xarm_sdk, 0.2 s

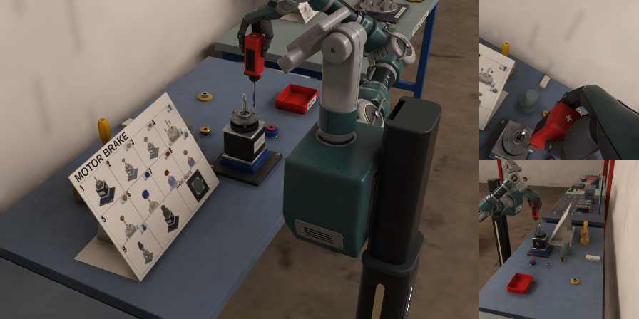R 414 -346 1121, 5 12 -99, 100 -6 5, 35, tips 15 19 124, 25 69 125, 6 70 125, -10 43 56, -22 42 51. Base. Camera -279 973 1803, 40 -71 -57, -88 -48 -2
arm.set_servo_cartesian([414.5, -346.3, 1121.4, 177.3, -6.8, 86.6])
arm.set_gripper_position(313)
arm.move_thumb(15.1, 19.2, 124.3)
arm.move_index(25.0, 69.5, 125.3)
arm.move_middle(5.8, 69.7, 125.0)
arm.move_ring(-10.3, 43.4, 55.9)
arm.move_little(-21.8, 41.7, 50.8)
base.move(0.0, 0.0, 0.0)

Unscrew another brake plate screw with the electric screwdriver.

arm.set_servo_cartesian([415.2, -344.8, 1111.6, 177.2, -6.9, 86.6])
arm.set_gripper_position(177)
arm.move_thumb(20.0, 66.4, 104.5)
arm.move_index(21.9, 47.8, 118.2)
arm.move_middle(5.0, 49.8, 116.8)
arm.move_ring(-10.4, 43.4, 55.9)
arm.move_little(-21.3, 41.7, 50.9)
base.move(0.1, 0.0, 0.0)
